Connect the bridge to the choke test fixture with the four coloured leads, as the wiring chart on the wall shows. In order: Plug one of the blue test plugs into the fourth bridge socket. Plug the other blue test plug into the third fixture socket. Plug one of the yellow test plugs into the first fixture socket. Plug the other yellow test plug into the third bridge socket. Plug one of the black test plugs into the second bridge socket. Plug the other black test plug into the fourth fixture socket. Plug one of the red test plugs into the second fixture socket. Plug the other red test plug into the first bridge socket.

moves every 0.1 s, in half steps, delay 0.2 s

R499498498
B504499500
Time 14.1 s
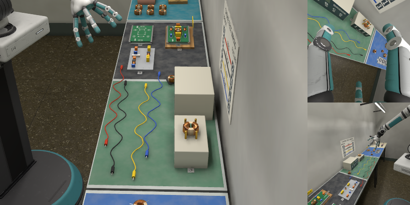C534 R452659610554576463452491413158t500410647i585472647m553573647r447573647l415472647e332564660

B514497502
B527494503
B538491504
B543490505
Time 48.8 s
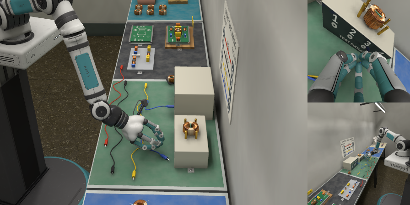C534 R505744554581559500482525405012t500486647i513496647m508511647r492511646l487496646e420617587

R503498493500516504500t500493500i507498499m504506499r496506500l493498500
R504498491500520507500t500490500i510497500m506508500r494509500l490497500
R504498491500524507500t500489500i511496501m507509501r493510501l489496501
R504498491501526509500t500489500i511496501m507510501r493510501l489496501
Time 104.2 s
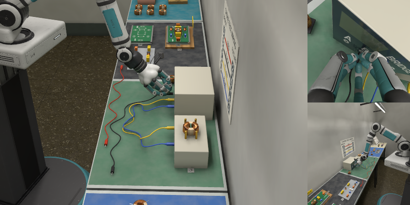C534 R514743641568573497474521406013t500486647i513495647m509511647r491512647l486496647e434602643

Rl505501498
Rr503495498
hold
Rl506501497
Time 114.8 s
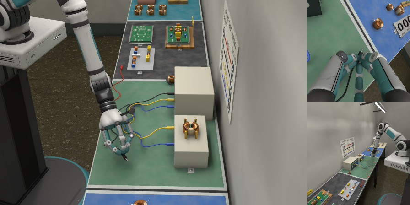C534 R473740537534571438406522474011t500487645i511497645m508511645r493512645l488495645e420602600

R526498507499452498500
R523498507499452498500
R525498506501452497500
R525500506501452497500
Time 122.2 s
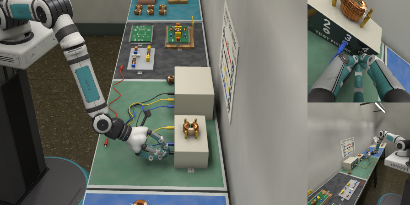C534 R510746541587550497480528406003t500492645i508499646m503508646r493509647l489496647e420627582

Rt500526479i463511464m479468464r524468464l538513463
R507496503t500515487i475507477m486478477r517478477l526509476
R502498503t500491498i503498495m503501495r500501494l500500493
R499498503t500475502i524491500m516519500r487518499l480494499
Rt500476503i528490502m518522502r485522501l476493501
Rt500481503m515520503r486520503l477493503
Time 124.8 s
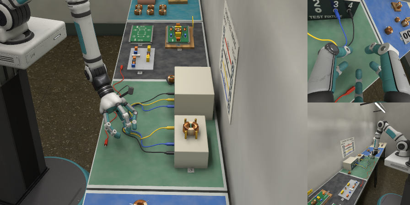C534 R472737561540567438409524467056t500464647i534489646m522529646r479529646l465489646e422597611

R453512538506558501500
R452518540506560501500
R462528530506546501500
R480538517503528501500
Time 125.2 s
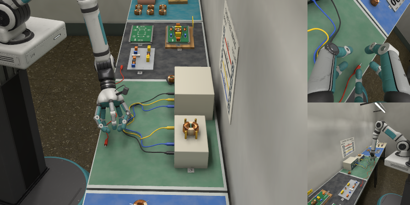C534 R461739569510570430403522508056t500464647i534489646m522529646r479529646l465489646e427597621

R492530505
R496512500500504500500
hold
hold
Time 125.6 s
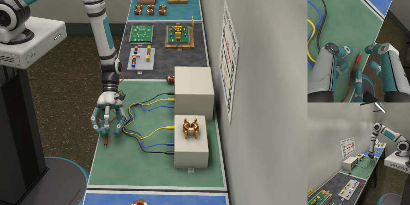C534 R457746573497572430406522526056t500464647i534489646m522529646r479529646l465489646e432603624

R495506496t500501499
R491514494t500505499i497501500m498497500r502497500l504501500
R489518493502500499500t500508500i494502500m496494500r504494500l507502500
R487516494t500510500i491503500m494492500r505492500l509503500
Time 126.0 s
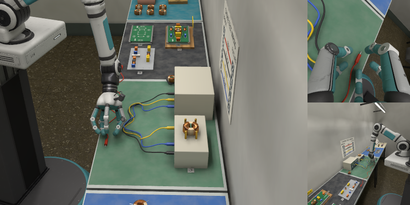C534 R456747573497572430406521526055t500465646i534489646m521529646r479529646l465489646e432603624

R490518495t500510500i490503500m493491500r506491500l510504500
R493520497t500511500i489504500m493491500r507491500l511504500
R497514499t500510500i489504500m493491500r507491500l511504500
R497508499t500504500i490503500m497496500r503496500l505502500
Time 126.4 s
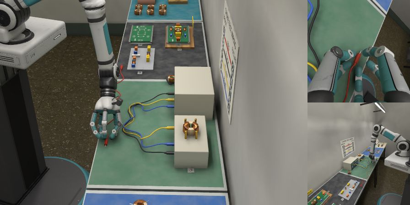C534 R454751572497572431406522527033t500477646i525492646m515520647r485520647l476492647e434606622

Rt500504500i495501500m497495500r502496500l504502500
R498502497t500501500i499500499m499498499r500499500l501501500
R498504497t500503498i497501497m497495497r502496498l504502498
R497504499t500503498i496502498m497496497r502496498l504502498
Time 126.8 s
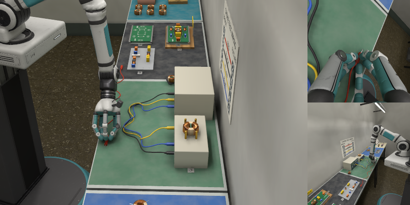C534 R454753572497572431406522527016t500485647i515495647m510514647r491514646l485494646e435608621

R497504499i497501499
hold
Rt500501500m499499500
R496498498
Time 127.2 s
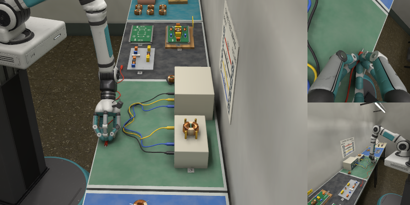C534 R454754572497572431406522527010t500487645i512496645m508510644r494512645l488494645e435609621

R496484498
R499466498
R503450498500494500500
R511446498500484500500
R520456497500472500500
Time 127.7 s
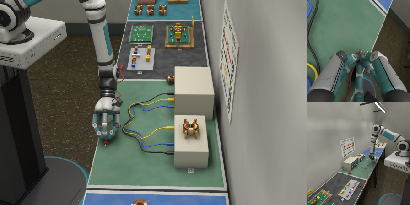C534 R454750572497572431406522527010t500487645i512496645m508510645r493512645l488495645e433606622

R527470495500460500500
R535482492499452498500
R540492492499446498500
R542498492499444498500
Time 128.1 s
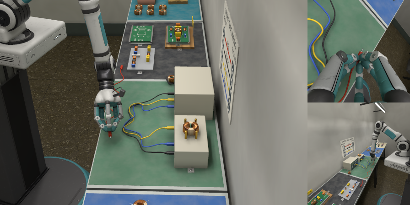C534 R459741571511572432403521507010t500487645i512496645m508510645r493512645l488495645e427597622

R542500492499442498500
R542500492499442498500
R541500491499442498500
R543500490500442500500
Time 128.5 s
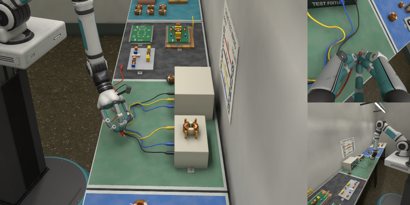C534 R469741570538571441408522467010t500487645i512496645m508510645r493512645l488495645e424596616

R543498490502444499500
R541498491501446497500
R541498491501448497500
R543502490501450497500
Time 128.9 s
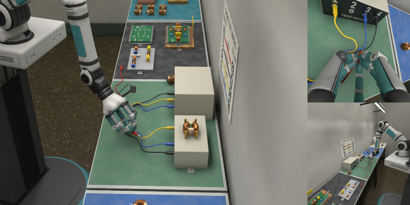C534 R480741569559571462430522432010t500487645i512496645m508510645r493512645l488495645e420598606

R548502489501452497500
R553506491500458500500
R557508493500470500500
R554510497500482500500
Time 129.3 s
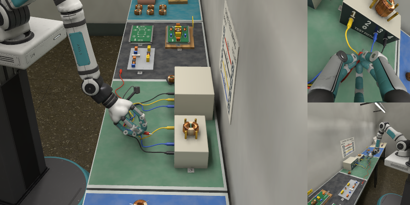C534 R490741568570570486460522411010t500487645i512496645m508510645r493512645l488495645e418602598

R547508499
R531504500
hold
R500498500
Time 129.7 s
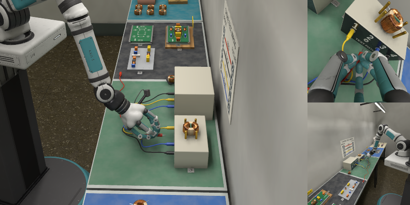C534 R502744567571571497474522406010t500487645i512496645m508510645r493512645l488495645e422608596

hold
hold
hold
R507498500500496500500
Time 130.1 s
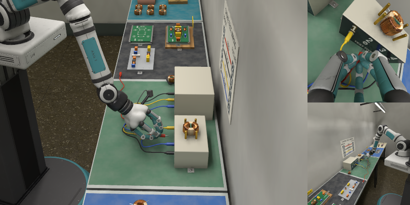C534 R504744567571571497474522406010t500487645i512496645m508510645r493512645l488495645e422609596

R514498500500494500500
R517498501
R514498500501498502500
R513498502
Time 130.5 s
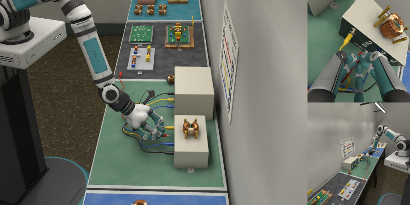C534 R506744567571571499476522405010t500487645i512496645m508510645r493512645l488495645e423609596

R512496500
R512498500
R509498499
R504498500
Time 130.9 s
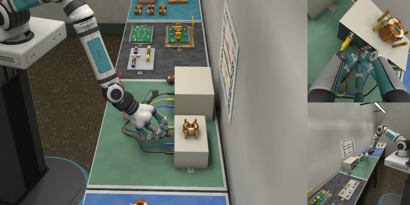C534 R509744567570571499476522405010t500487645i512496645m508510645r493512645l488495645e424610597

hold
hold
R504496500
R509496499
R512498500
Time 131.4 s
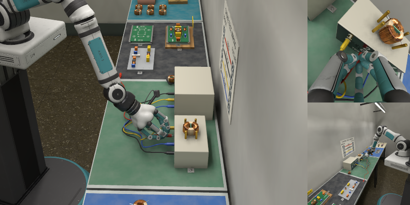C534 R510744567570571499476522405010t500487645i512496645m507510645r492512645l487495645e425611597

R510498501
R507496500
hold
hold
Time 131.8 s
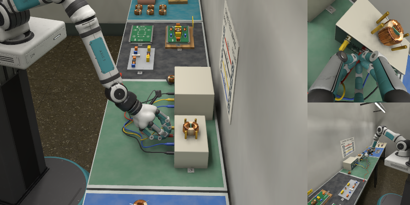C534 R511744567570572499476522405011t500487645i512496645m507510645r491512646l486495646e425612597

R500496500498500497500r502498499l502501499
R496498500499500494500t500496501i503499501m502503501r499501500l499500500
R496498500500500488500t500492502i507498502m505506502r497504501l495499501
R494500501500500481500t500492501i508498502m505507502r496505501l493499501
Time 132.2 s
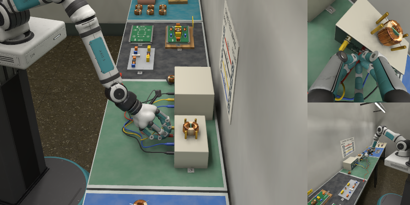C534 R511744567571571499476522405011t500487645i512496645m507510645r491512646l486495646e425611597

R493504500500502477500r496505501
R493506500499502475500r498503500
R493508500500502477500r499501500
R491512501500502481500
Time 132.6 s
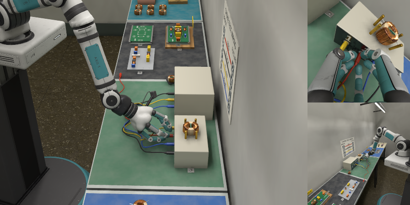C534 R511744567580560498479525405026t500479646i520494647m512517647r487517647l480494647e425614595

R491510501499502487500
R494506501
R496502500500500496500
hold
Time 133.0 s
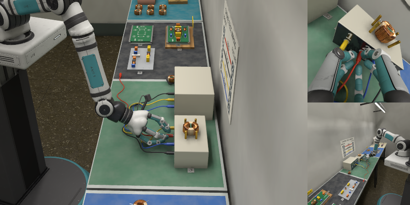C534 R510746567586550497481527406027t500479646i521494647m513517647r487518646l480493647e426620592

R497500499500500500500
hold
hold
R498496501t500501500i498501500m498498500r501499500l502500500
Rt500505500i494502500m497495500r503496500l505502500
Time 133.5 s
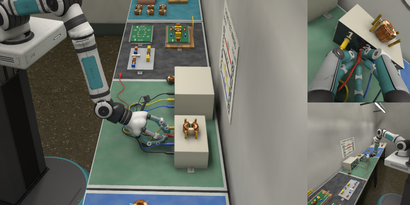C534 R510747567587550497481527406027t500479646i521494647m513517647r487518646l480493647e426621592

Rm497495500
Rt500505500i494502499m496495499r503496500l505502500
R500498500t500505500i494502499m496495499r503496500l505502500
Rt500505500i494501500m496495500r503496500l505501500
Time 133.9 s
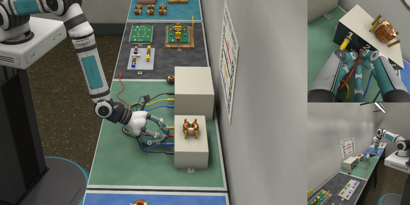C534 R510746567587550497481527406018t500483646i516495647m510513647r489515647l484495647e426620592

Rt500505500i495501500m497496500r503496500l506502500
Rt500500499i494502500m499499500r503495500l506502500
R501496502t500499500i499500499m500499499r504495500l502500499
R506494501t500502499i497501498m498497498r502497498l504501497
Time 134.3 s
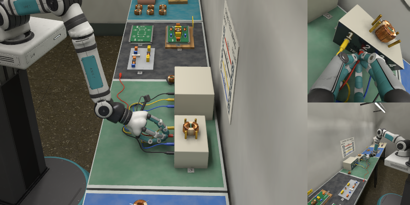C534 R510746567587550497481527406009t500488647i511496648m507510648r492511647l487496648e426620592

R513492499t500513493i482506488m489484488r511486488l520506487
R521492499t500523485i468510475m481473475r519475475l533511474
R525494499t500529478i461513463m477467463r524468464l541513462
R531492500i463512464
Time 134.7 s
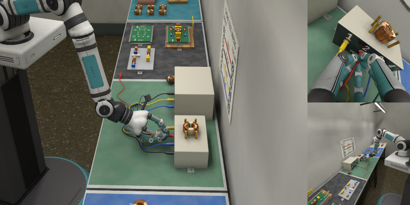C534 R510746567587550497481527406005t500489646i509497647m505508646r493508647l489496647e426620592

R535492499m478469465
R537490498
R537490498
R535492499
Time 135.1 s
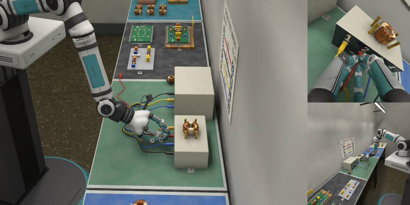C534 R511746566586551497480527406003t500491645i507498646m504508646r493509647l488497647e426620593

R523494500
R509496499
R507496500
hold
hold
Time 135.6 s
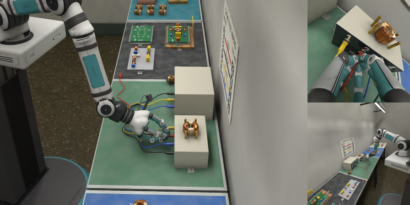C534 R511746567586550497481527406003t500491645i508499646m504508646r493509647l489497647e426620592

R508496502t500525481i464511465m479469466r523469465l540513463
R504496502t500514488i476507478m486479478r516479477l528509476
Rt500491498i503498495m503502495r499501494l501500493
R501496502t500479502i524491501m515519501r487518500l480493499
Rt500473503i528490502m518522502r485521501l476492500
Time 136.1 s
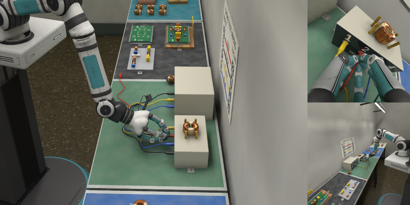C534 R511746567587550497481527406003t500491645i508498646m504508646r493509646l489497647e426620592

R494492501m515519503r486520503l476492502
R487488501t500491501i510497501m506509501r494509501l483494501
R479478501t500498500m501502500r499502500l489496500
R471468502500500504500r501499500l493498500
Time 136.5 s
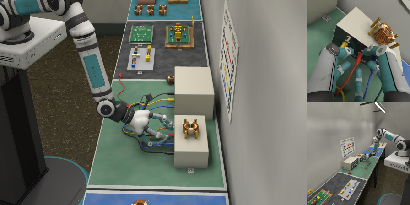C534 R512745567587549497481527406052t500466646i532490646m520527646r480528646l469490646e426620592

R463460504500500507500t500501500
R452452513500496512500l499500501
R445450529501490516500l504502501
R447468563500478514500l507503500
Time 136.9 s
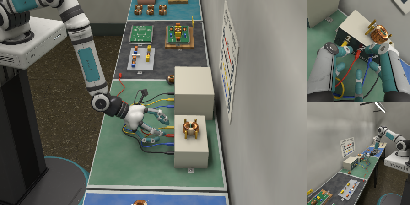C534 R506739567585552496480526406057t500464646i535489646m521529646r479530646l458486646e422612593

R453488598499464510500l507502500
R455502617500456507500
R458506622500454504500
R458506625500454504500
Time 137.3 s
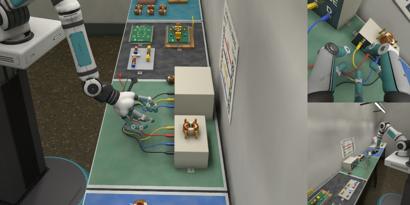C534 R494733581579560509493524403056t500464647i535489646m521529646r479529646l464488646e416600598

R458506625499454506500
R459506627498454504500
R460506626498454504500
R459506624498454504500
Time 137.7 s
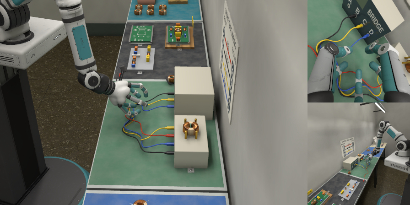C534 R485735608570564534524524406056t500464647i535489646m521529646r479529646l466489647e418597603

R459506624498454504500
R459506624498454504500
R458506625498454504500
R459504624498456504500
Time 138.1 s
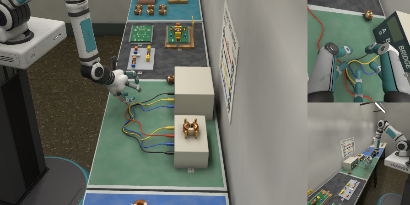C534 R476736636553566553553523418056t500464647i535489646m521529646r479529646l466489647e422595613

R459504624497456502500
R459506624497454502500
R459506624497454502500
R461508619498458501500
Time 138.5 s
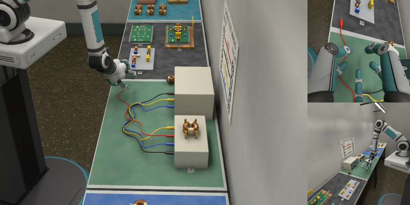C534 R467738663531569565577522440056t500464647i535489646m521529646r479529646l466489647e427595627

R463514608498462501500
R475528570498474501500
R487538532500488500500
R495526508
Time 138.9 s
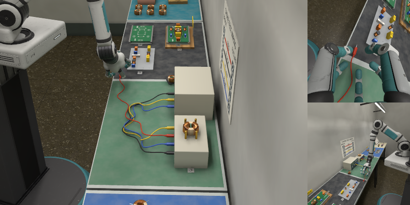C534 R458740690508571569592522466056t500464647i535489646m521529646r479529646l466489647e430596645

hold
hold
hold
R504504500499494498500t500502500i499500500r500499500l501501500
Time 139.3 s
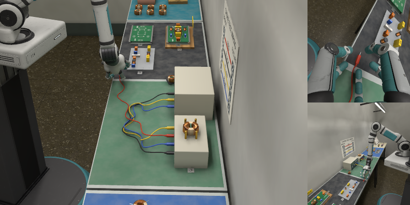C534 R457746694504572570593522471056t500464647i535489646m521529646r479529646l466489647e433601649

R509512499499490498500t500505500i495501500m498496500r502496500l505502500
R512516500500488500500t500508500i492502500m496494500r504494500l508503500
R510516501500488500500t500510500i490503500m494492500r506492500l510503500
R507518500t500511500i489504500m493491500r507491500l511503500
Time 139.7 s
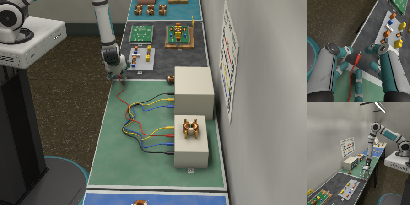C534 R458747694502572569594521475053t500466647i533489647m521529646r479528646l467489647e434603649

R500518500t500511500i489504500m493491500r507491500l511504500
R499512498500498500500t500506500i489504500m493491500r507491500l511504500
R497506499t500505500i495502500m497496500r503496500l505502500
R497504499t500504500i495502500m497496500r503496500l504501500
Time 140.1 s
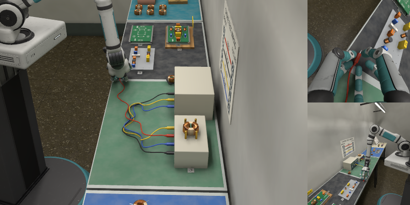C534 R460752694499572570596521480028t500480647i521493647m514519647r486519647l479493647e437607649

Rt500503499i496501498m498497499r502497499l504501498
R499502498t500502498i495501497m497496498r502496498l505502497
R499502498t500501500i499500500m499498500r500498500l501501500
R497502499
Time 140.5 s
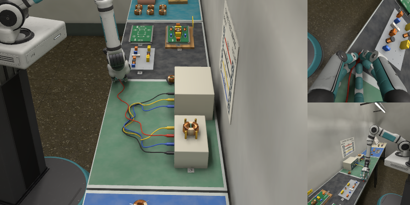C534 R459753694498572569596522481015t500485647i514496647m509513647r491513647l486495647e438608649

Rr499498501l499502501
hold
R498498501r498498501
R498484501
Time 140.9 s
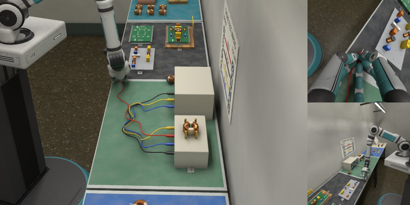C534 R460753694498572569596521481012t500486647i513496647m508511647r493512646l488494646e438609649

R497466499500502500500r498498500l499503500
R501448494499506498500
R506442487500514500500r499498499l500503499
R517454475502530499500
